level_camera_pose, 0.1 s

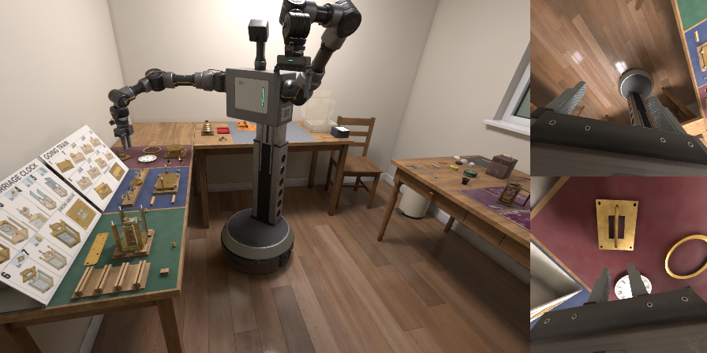R -806 557 1412, 1 100 0, 16 0 99, 30. L 100 133 944, 0 100 0, -85 0 52, 110. Base. Camera 647, 2 46 89, 100 -5 0
R299639603501600500516500599030 L525533486500600500415500552110 B500500500

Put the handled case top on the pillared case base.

R289642607500600500533500594030
